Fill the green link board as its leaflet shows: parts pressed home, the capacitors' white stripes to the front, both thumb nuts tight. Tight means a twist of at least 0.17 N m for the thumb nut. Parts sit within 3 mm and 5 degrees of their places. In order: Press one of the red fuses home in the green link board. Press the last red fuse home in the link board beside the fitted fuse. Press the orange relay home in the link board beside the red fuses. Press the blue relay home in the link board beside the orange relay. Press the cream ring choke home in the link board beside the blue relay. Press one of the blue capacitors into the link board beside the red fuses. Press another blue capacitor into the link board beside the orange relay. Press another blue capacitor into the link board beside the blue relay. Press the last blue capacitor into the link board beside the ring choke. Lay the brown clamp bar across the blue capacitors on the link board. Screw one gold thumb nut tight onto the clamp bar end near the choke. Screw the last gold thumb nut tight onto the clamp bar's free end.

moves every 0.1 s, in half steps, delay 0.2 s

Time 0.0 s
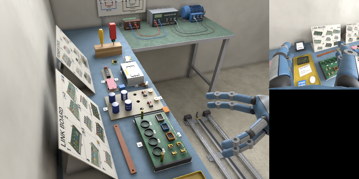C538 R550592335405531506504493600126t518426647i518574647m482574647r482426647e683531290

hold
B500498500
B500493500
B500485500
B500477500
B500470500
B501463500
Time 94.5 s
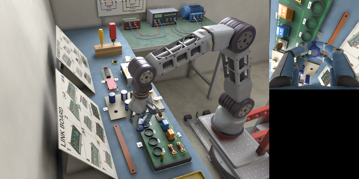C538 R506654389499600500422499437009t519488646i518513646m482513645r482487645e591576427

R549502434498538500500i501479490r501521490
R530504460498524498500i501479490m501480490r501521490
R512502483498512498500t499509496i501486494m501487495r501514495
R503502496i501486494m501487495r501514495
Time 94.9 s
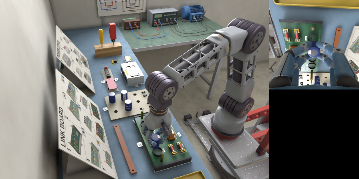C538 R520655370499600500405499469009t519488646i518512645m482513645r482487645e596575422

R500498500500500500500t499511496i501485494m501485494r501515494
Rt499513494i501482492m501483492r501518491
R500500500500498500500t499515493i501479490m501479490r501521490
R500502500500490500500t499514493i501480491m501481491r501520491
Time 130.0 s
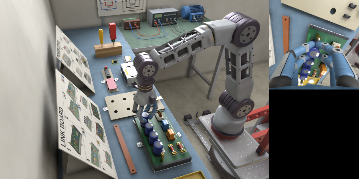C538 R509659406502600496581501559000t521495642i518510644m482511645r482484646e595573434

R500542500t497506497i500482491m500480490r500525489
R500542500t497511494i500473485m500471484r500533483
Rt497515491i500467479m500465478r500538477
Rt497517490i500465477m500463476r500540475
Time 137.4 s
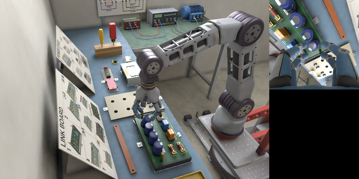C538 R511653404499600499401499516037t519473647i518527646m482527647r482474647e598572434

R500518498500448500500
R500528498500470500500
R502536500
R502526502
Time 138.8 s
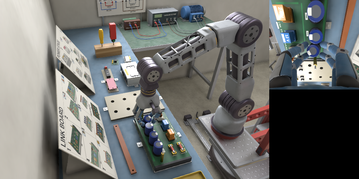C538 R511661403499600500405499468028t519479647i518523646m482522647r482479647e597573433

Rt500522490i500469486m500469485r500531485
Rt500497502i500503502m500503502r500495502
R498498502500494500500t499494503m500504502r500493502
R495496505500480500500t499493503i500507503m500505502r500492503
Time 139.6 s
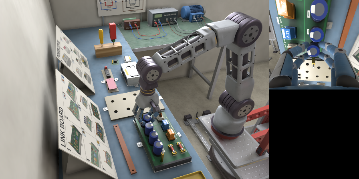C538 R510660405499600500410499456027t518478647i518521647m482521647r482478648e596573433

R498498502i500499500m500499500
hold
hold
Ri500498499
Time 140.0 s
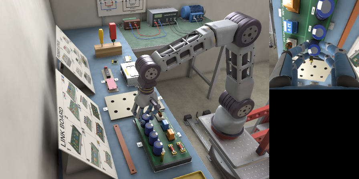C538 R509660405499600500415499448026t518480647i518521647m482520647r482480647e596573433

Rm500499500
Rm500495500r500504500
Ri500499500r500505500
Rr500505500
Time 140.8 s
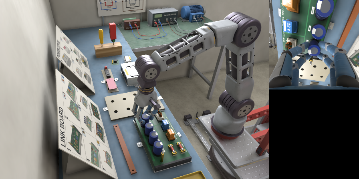C538 R509659405499600500415499448021t518481646i518518646m482512646r482488646e596573433

R502488500500502500500t500521490i500471485m500483491r500517491
R502486498500512500500t500522490i500469484m500481490r500519490
R500490498500526500500i500469483m500482490r500518490
R500496498500540500500
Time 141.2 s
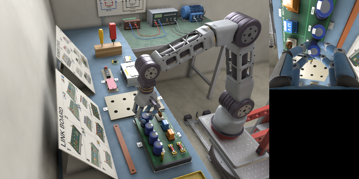C538 R509658406499600500414499449017t519483645i518517645m482506642r482493643e597573433

R502498500500552500500t499520490i500469484m500480488r500520488
R502500500500552500500
R500500500500544500500
R500500500500528500500
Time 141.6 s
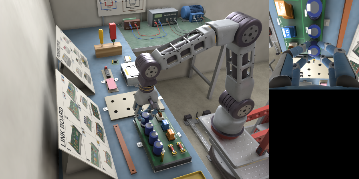C538 R509657405499600500404499472017t520484645i518517645m482505642r482494642e597573433

Ri501469484
Ri501469484
Ri501469484
hold
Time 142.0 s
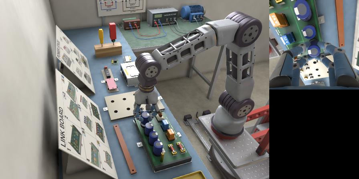C538 R509657405499600500400499493017t520484645i518517645m482505642r482494642e597573433

Ri501469484
R500504502496494501500i501469484
R500506502490488501500i502469484
R499508504488484502500i502469484
R499508504490486503500i502469484
R499506504494492501500i502469484
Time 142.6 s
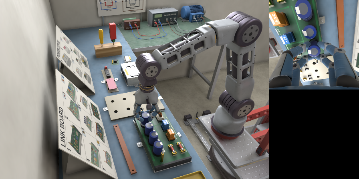C538 R510658405499600497401498489017t520484645i518517645m482505642r482494642e597572434

Ri502469484
Ri502469484
Ri502469484
Rt498523489i502466481m500477486r500523486
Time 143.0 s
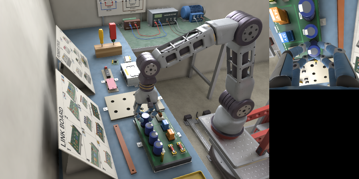C538 R509659406498600492402497483017t520484645i518517645m482505642r482494642e598572435

R500504500t498526486i502462476m500473481r500527482
R502512500t499529484i502458473m500469478r500530479
R502512500i502459473
Ri502459473
R500504500i502459473
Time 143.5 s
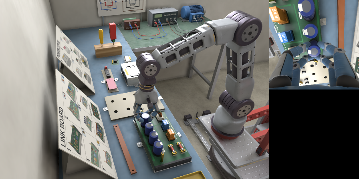C538 R509660406498600492402497483016t519484645i518516645m482505642r482495642e597572435

Ri503459473
Ri503459473
R500506500i503459473
R500514500i503459473
R500520500i503459473
R500520500i503459473
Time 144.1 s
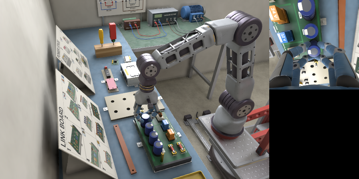C538 R509661406498600492402496483016t520484645i518516645m482505642r482495642e597572435

Rt498528484i503459473
Ri503459473
Ri504459473
Ri504459473
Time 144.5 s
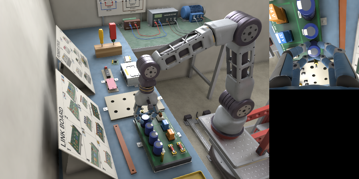C538 R509662406498600492402496483016t519484645i518516645m482505642r482495642e597572435

R500514500i504459473
R500518500i504459473
R500520500i504459473
Rt499528484i500459474m500470479
R500516500
R500508500
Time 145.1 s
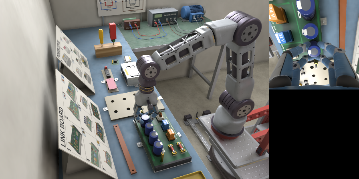C538 R509662406498600491402496483016t520484644i518516645m482505642r482495642e597572435

R500502500
R500496500
R500494500
hold
R500494500
hold
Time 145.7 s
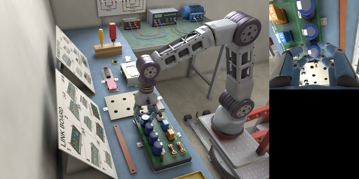C538 R509662406498600492402497483016t520484645i518516645m482505642r482495642e597572435

hold
Rt499521490i500469484m500478486r500522487
Rt500506498i500490497m500493497r500507497
Rt500499500i500499500m500500501r500500501
Ri500500499m500501500r500500499
Rt500500499i500500499r500500499
Rt500500499i500500499m500500499r500500499
Rt500498499i500502499m500503499r500498499
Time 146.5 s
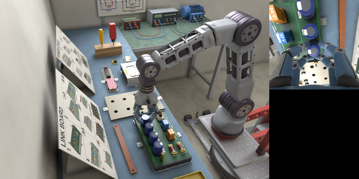C538 R509661406498600492402497483022t520481645i518519646m482507643r482492643e597572435

Rt499495500i500504500m500510501r500490501
Rt498493501i500506501m500517503r500484503
Rt499495502i500504501m500515504r500485504
Rt499499502i500501501m500508503r500492503
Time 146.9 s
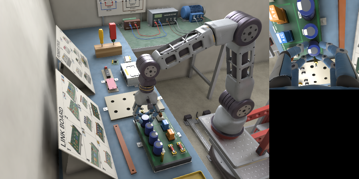C538 R509661406498600492402497483028t520478645i518522645m482513643r482487643e597572435

Rt500501501
Rt500502500
hold
hold
R500480500500498500500t500499500i500501500m500501500r500499500
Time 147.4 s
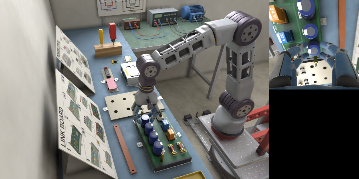C538 R509661406498600492402497483032t519476647i518524647m482524647r482476647e597572435

R498460498
R494444487499498504500
R486446470499496506500
R475468444498492512500
R464502423498490516500
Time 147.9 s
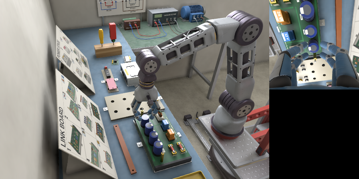C538 R508653404497600491402495482034t519475647i518525647m482525647r482475647e599572435

R456530405497488520500
R453540397497486522500
R454542403497486522500
R461540416497488520500
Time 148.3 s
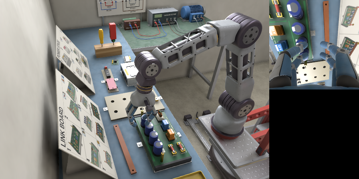C538 R501654388486599490405484474034t519475647i518525647m482525647r482475647e593574428

R475540446498494514500
R488538470499496508500
R495524491
hold
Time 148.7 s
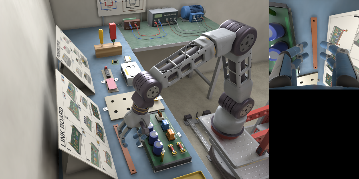C538 R494661374477596488409474468034t519475647i518525647m482525647r482475647e589577423

hold
hold
R498506498503500496500
R495512495506500489500
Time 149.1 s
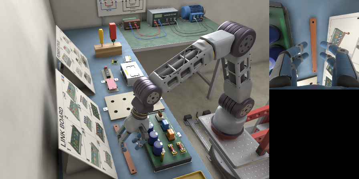C538 R493664373475596487409472468034t519475647i518525647m482525647r482475647e588577423

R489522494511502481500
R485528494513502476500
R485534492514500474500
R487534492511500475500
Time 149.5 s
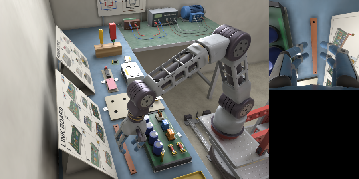C538 R491668372486599494407485467034t519475647i518525647m482525647r482475647e580582418

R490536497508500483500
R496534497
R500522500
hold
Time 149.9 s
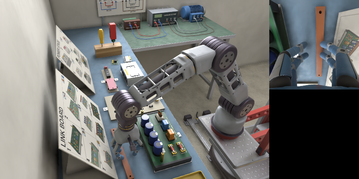C538 R490674371499600499406498466033t519475647i518524646m482524646r482475647e571589414

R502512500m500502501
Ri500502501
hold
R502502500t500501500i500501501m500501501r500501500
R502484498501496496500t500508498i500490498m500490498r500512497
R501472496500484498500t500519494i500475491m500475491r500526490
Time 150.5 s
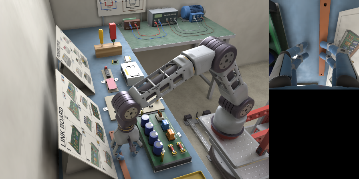C538 R489674371498600499406497467033t519475647i518524646m482524646r482475647e571589414

R499472492500466500500t500526488i500464481m500463481r500537481
R500486488500446500500t500493502i500509503m500509503r500490503
R500498484500430500500
R500500482500420500500
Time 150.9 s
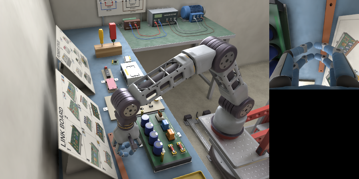C538 R490670370499600499412498452000t519492641i518503638m482505640r482495640e572589414

R501502480500416500500m500508502
R502502482500414500500
R502502482500414500500
R501500480500414500500
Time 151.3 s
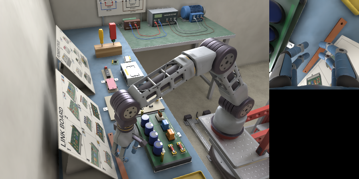C538 R490670367499600499445498417028t519478646i518522646m482522646r482478646e571589412

R501502480500414500500
R500502482500414500500
R500504482500416500500
R501504480500416500500
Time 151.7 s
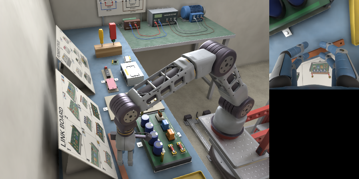C538 R490670363499600499509499400029t519477646i518522646m482523647r482477646e570591410

R501502480500414500500
R500502482500414500500
R500502482500414500500
R500502482500414500500
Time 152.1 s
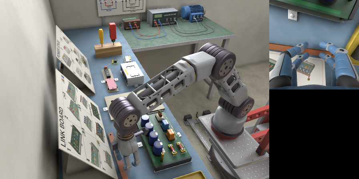C538 R490671359500600499558499418029t519477646i518522646m482523647r482477646e569592408

R501502480500414500500
R500504482500416500500
R501502480498416500500
R500502482498420500500
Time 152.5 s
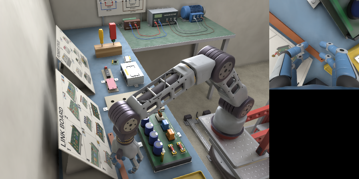C538 R490671355500600499596500472029t519477646i518522646m482523647r482477646e568594405

R500502484500430500500
R501510490500450500500
R501524494500470500500
R500526498500486500500
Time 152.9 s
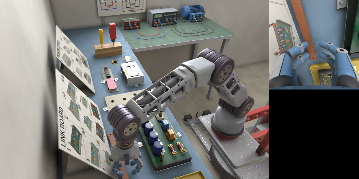C538 R490672352500600499598500519029t519477646i518522646m482523647r482477646e568596404

hold
hold
R502510500r500498502
hold
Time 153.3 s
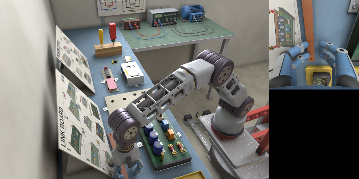C538 R490675351500600499594501533029t519478646i518522646m482523647r482478645e567596403

R504510501t500499501r500498503
R512510504
R522512505
R527512508502500498500r500499502
R529514508
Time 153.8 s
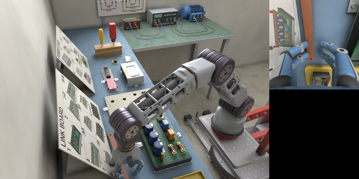C538 R491674351499600498594501533030t519476647i518522646m482523647r482476647e568595403

R529512510t500502499
R527512510
R519512507t500503499
Rt500503499r500500502
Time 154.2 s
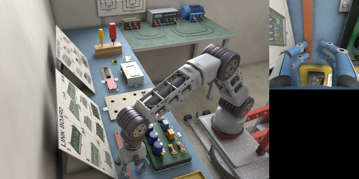C538 R496674353499600498594502533031t519475647i518522646m482523647r482476646e572592405

hold
Rt500504499
hold
R502502500t500498500i500503500m500502500r500498501
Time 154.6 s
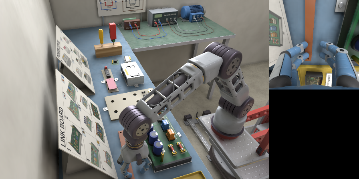C538 R498674353499600498594502533029t519478646i518522646m482523647r482476647e574590406

R502484500503504496500t500496500
R502470502500516500500i500502500r500498501
R499464504497534504500r500499499
R499474506497552504500r500500499
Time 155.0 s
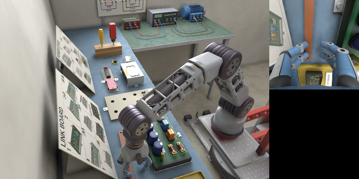C538 R498671353499600498596501529034t519475646i518525646m482524647r482475648e574590406

R499488508495570505500
R501496510491580507500
R501496510489584507500
R499496510487584504500
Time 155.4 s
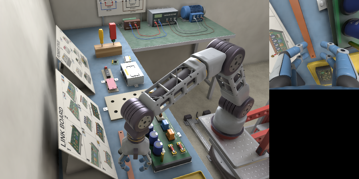C538 R498668355494600496599505485034t519475646i518525646m482525647r482475647e577587409

R499496510487584504500
R499496510485584504500
R499498508484584502500
R499496510484584502500
